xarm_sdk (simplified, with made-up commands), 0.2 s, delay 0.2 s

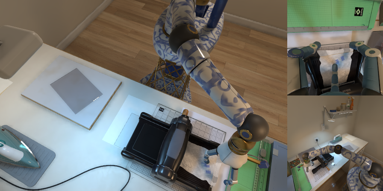R 612 393 827, 22 11 -97, 84 -52 13, 85, tips 0 -51 147, 43 25 147, -45 25 147. Camera 845 168 1520, -47 -21 -86, -44 90 2
arm.set_servo_cartesian([612.0, 392.5, 826.5, 172.4, -12.0, 59.7])
arm.set_gripper_position(510)
arm.move_thumb(0.0, -50.5, 146.9)
arm.move_index(43.3, 25.0, 146.7)
arm.move_middle(-44.9, 24.8, 147.1)

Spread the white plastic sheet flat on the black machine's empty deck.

arm.set_servo_cartesian([588.8, 391.6, 880.1, 172.5, -12.4, 59.6])
arm.set_gripper_position(504)
arm.move_thumb(0.0, -51.0, 146.8)
arm.move_index(43.4, 24.6, 146.7)
arm.move_middle(-43.2, 24.4, 146.8)
